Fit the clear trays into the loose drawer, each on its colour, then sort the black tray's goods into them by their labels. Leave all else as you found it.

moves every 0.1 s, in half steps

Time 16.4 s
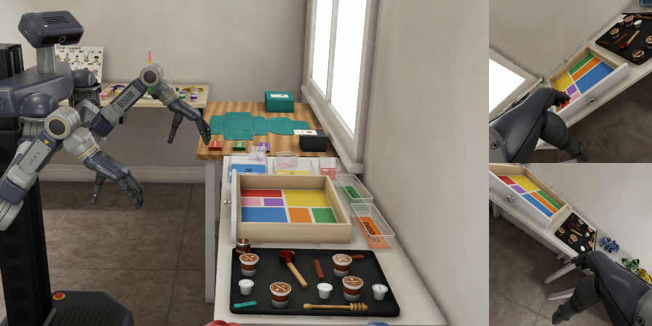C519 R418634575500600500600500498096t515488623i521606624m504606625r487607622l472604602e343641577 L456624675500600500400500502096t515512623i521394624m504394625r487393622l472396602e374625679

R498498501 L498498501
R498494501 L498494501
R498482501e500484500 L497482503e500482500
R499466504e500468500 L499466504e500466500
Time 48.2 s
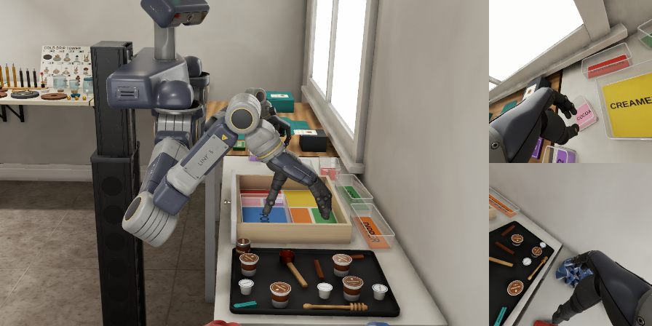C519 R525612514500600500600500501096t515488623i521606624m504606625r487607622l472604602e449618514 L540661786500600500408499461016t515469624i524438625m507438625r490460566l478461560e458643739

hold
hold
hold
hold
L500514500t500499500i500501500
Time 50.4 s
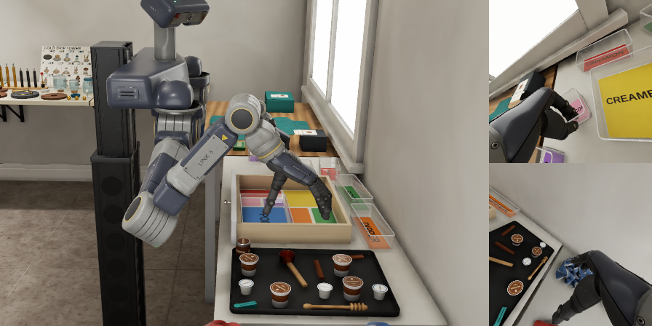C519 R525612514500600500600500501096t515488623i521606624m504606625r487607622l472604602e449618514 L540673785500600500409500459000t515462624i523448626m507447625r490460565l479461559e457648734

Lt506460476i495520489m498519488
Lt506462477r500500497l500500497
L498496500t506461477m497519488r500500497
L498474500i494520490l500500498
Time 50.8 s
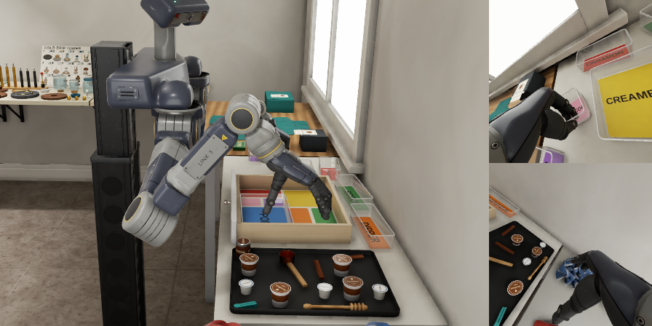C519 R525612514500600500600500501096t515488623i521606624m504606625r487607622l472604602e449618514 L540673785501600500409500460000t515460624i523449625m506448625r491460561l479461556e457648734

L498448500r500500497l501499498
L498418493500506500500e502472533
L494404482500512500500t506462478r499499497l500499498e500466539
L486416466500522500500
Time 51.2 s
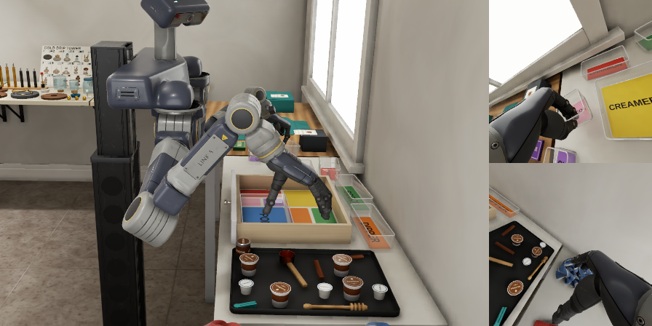C519 R525612514500600500600500501096t515488623i521606624m504606625r487607622l472604602e449618514 L540657784501600500407500463000t515460624i524449625m507448625r490460558l479460553e457643740

L480442449500532500500
L477470443500536500500r500499499l500499498
L478492441500538498500
L478500441499538498500
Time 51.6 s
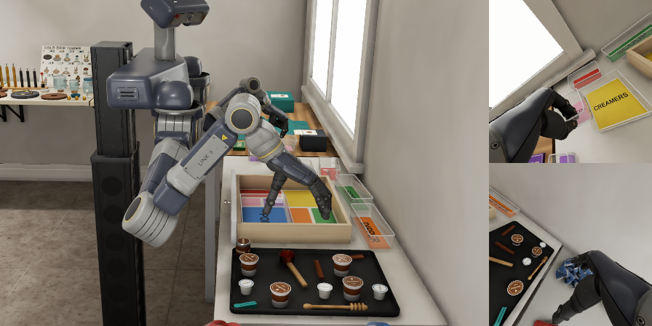C519 R525612514500600500600500501096t515488623i521606624m504606625r487607622l472604602e449618514 L535649771501600501401501489000t515460624i524449625m507448625r490459557l478458551e455643740

L476500440498538500500m497520487r500498499
L478500441498538500500
L477500443498538500500e486506490
L477500443500538500500e487504493
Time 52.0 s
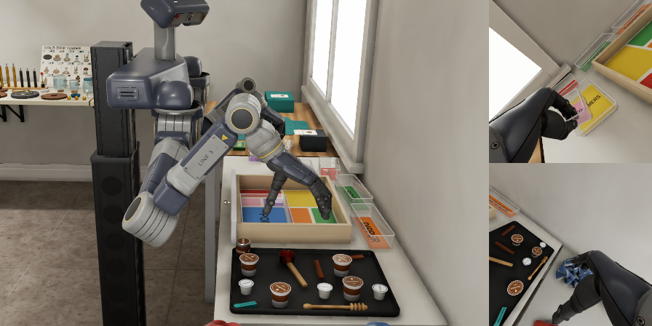C519 R525612514500600500600500501096t515488623i521606624m504606625r487607622l472604602e449618514 L531649758502600500402502518000t515460624i524449625m507448625r490457556l478458551e452645737

L478500441500538500500
L478500441498538500500
L477500443498538500500
L477498443498538500500
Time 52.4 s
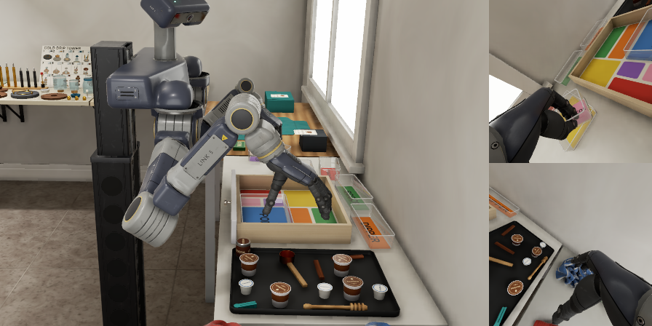C519 R525612514500600500600500501096t515488623i521606624m504606625r487607622l472604602e449618514 L526649745502600499411502546000t515460624i524449625m507448625r490457556l478458551e451647734

L478498441498538500500
L478500441499538498500
L477500443499538498500
L477500443498538500500e499502498
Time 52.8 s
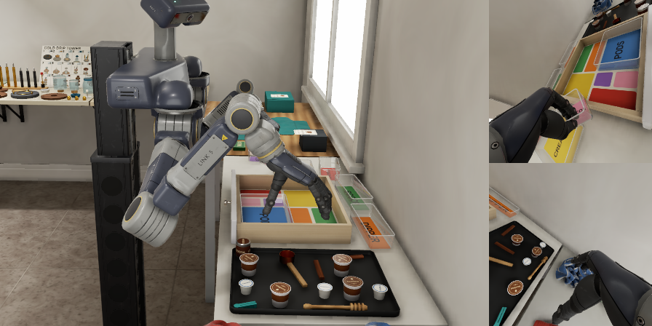C519 R525612514500600500600500501096t515488623i521606624m504606625r487607622l472604602e449618514 L521649732503600498428504570000t515460624i524449625m507448625r490457556l478458551e451649732

L479498443498538501500e492494508
L479498443498536500500e489490512
L477500443498536500500e488490514
L478500441498538500500e487482519
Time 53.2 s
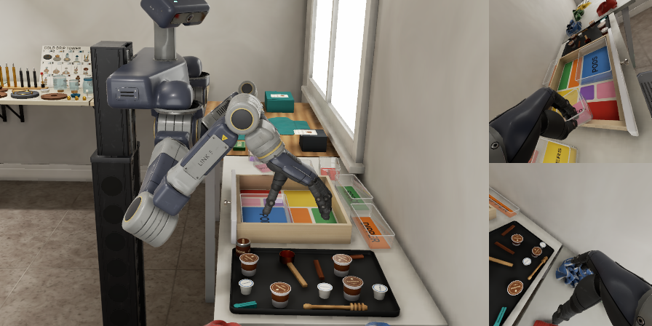C519 R525612514500600500600500501096t515488623i521606624m504606625r487607622l472604602e449618514 L517649719503600496451504587000t515460624i524449625m506448625r490457556l478458551e449648734

L478500441498538500500e487474528
L477500443498538500500e488470532
L477498443498538500500e496466534
L479498445498536500500e501462535
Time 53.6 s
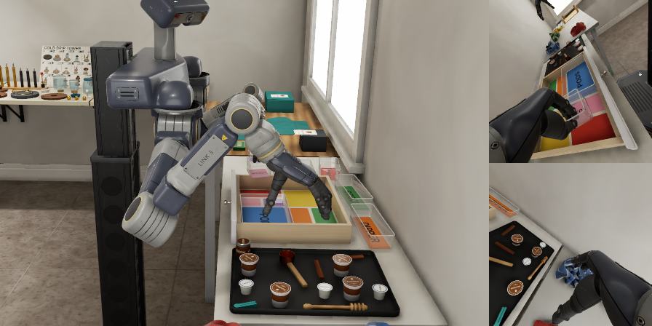C519 R525612514500600500600500501096t515488623i521606624m504606625r487607622l472604602e449618514 L512649705501600495479505598000t515460624i524449625m506448625r490457556l478458551e447641741

L482502450498532500500e504464534
L487514464498524501500e502484517
L491524479498514501500e499504496
L494518490498506500500e496510491
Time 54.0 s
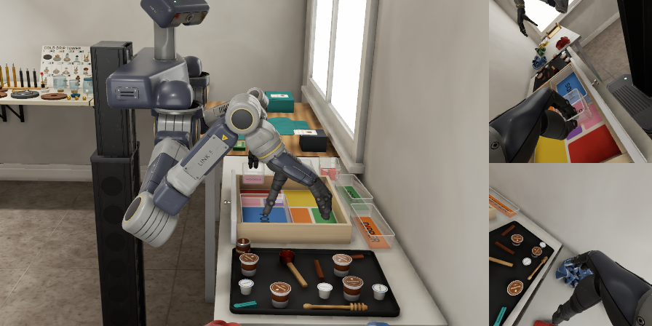C519 R525612514500600500600500501096t515488623i521606624m504606625r487607622l472604602e449618514 L510651697500600494497506600000t515460624i524449625m506448625r490457556l478458551e448637745

L497508497t507463478i493521489
L498502501
hold
hold
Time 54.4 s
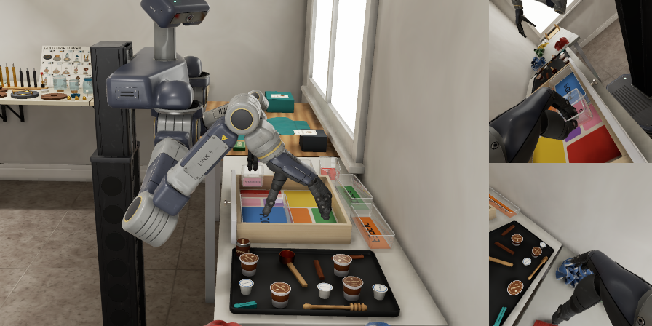C519 R525612514500600500600500501096t515488623i521606624m504606625r487607622l472604602e449618514 L509653697500600494498506600000t515460624i525449625m507448625r490457556l478458551e447638744

hold
L499508504498496501500
L499520504496492501500
L499532504496492501500
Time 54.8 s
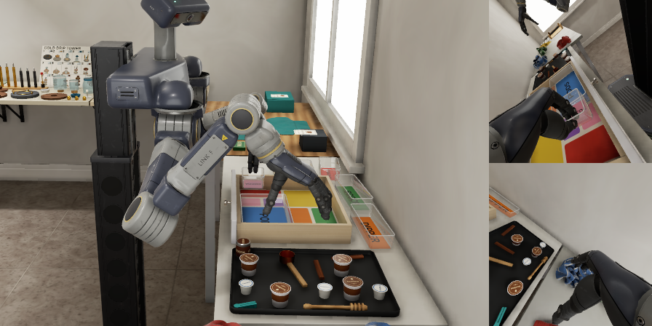C519 R525612514500600500600500501096t515488623i521606624m504606625r487607622l472604602e449618514 L509656697500600492495508600000t515460624i525449625m507448625r490457556l478458551e445639742

L498540501
L495540497
L492536492
L490532489
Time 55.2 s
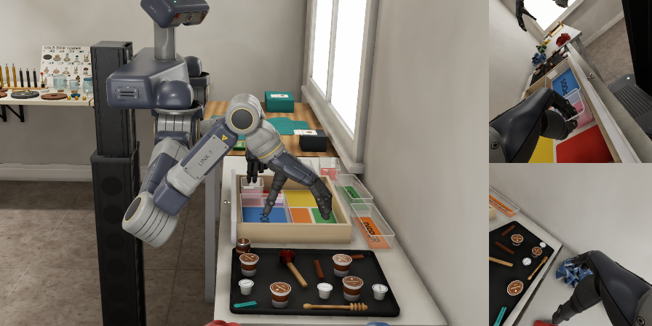C519 R525612514500600500600500501096t515488623i521606624m504606625r487607622l472604602e449618514 L509664696499600491494509599000t515460624i525449625m507448625r490457556l478458551e441643737

L488528489e483506487
L492524492e486498499
L497522497e491494504
L498514501e494490509
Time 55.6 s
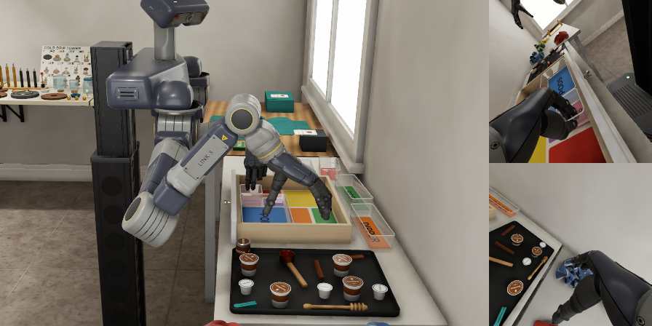C519 R525612514500600500600500501096t515488623i521606624m504606625r487607622l472604602e449618514 L507671694499600491494509599000t515460624i525449625m506448625r490457556l478458551e438644736

Le495488511
L496500501
hold
hold
Lt503479491i496511495m499511494
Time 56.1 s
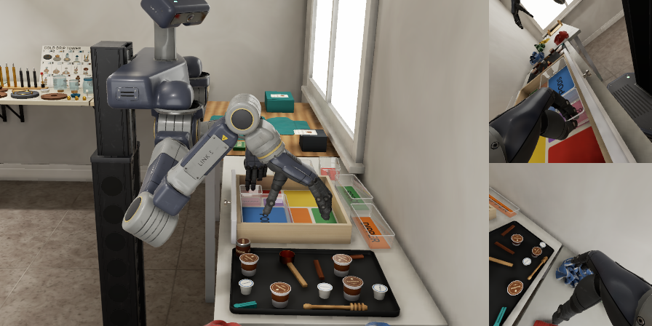C519 R525612514500600500600500501096t515488623i521606624m504606625r487607622l472604602e449618514 L507671694500600491493509599000t515460624i525449625m507448625r490457556l478458551e437642737

Lt500499500i500501500m500501500
Lt500501500i500499500m500499500
Lt500502500i500497500m499497500
Lt500502499i500495500m500496499
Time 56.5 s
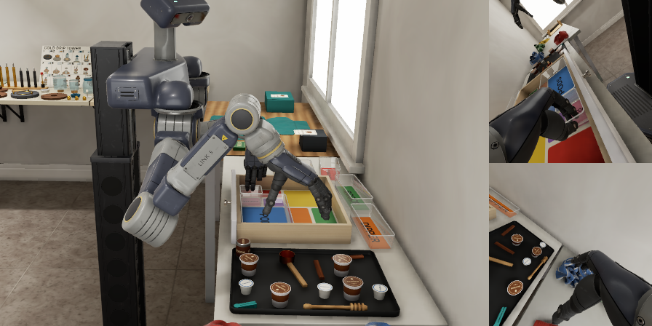C519 R525612514500600500600500501096t515488623i521606624m504606625r487607622l472604602e449618514 L507671694499600491494509599002t514463624i525447626m507446625r490457556l478458551e437642737

Lt500506500i501489501m500492500r500501502l500501501
Li500493500r500503503l501503503
Lt501503500i499496499r500501505l501502505
Lt501501500r500501504
